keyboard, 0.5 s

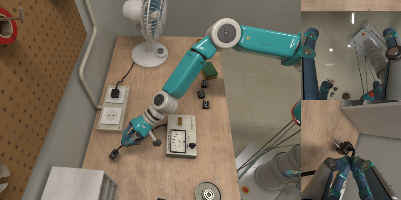R -123 702 275, -69 58 -42, -72 -57 40, 0, tips 0 -8 124, 5 0 125, 0 5 125, -9 0 124. L 380 557 68, 0 100 0, -64 0 77, 126, tips 0 73 123, 73 0 123, 0 -73 123, -73 0 123. Camera 814, -4 83 55, 100 4 0

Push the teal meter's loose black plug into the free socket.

R> d11 r44 w73 e22 x1
